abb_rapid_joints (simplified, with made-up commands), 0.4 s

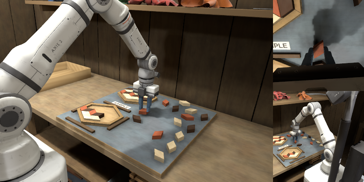R joints 5 41 96 0 43 -10, 632 -47 53, 1 0 -100, 8 -100 0, 29. Torso joints 533. Base. Camera -115 -536 495, 75 55 -37, 60 -80 4
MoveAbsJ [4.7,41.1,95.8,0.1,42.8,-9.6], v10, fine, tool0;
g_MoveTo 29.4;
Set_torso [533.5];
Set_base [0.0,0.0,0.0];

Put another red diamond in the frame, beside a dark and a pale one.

MoveAbsJ [3.4,35.7,100.6,0.1,43.4,-17.1], v100, fine, tool0;
g_MoveTo 0.4;
Set_base [0.2,0.0,0.0];
